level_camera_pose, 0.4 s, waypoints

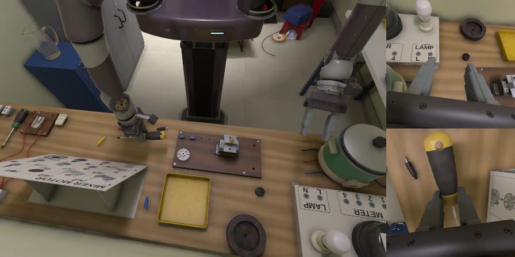R -218 648 345, 10 100 -2, -4 -2 -100, 26. L 340 512 268, -24 62 -74, -95 1 31, 50. Base. Camera 738, -3 87 50, 100 4 0
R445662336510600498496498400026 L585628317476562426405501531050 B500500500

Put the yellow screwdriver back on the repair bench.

R439676337501600501494501400000
